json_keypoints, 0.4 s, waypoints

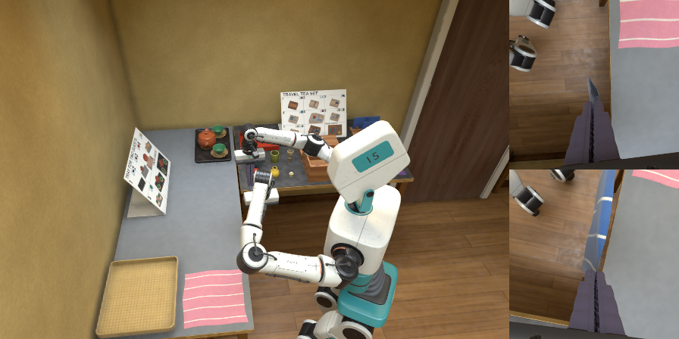R 562 -96 1064, -8 11 -99, 80 59 1, 2. L 428 83 1063, 9 -10 -99, 79 61 1, 2. Base. Camera -16 1024 2227, 34 -68 -65, -89 -45 0
{"right": {"points": [571.0, -110.0, 1182.8, 553.0, -102.7, 1063.9, 570.6, -89.7, 1064.0]}, "left": {"points": [417.7, 95.4, 1181.7, 436.7, 89.9, 1062.9, 419.5, 76.5, 1062.7]}, "base": [0.0, 0.0, 0.000]}

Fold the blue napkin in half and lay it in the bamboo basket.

{"right": {"points": [572.9, -107.0, 1182.9, 553.9, -100.9, 1064.0, 571.8, -87.4, 1064.0]}, "left": {"points": [419.1, 98.6, 1181.3, 436.9, 91.7, 1062.4, 421.1, 79.5, 1062.4]}, "base": [76.5, 7.4, 0.181]}
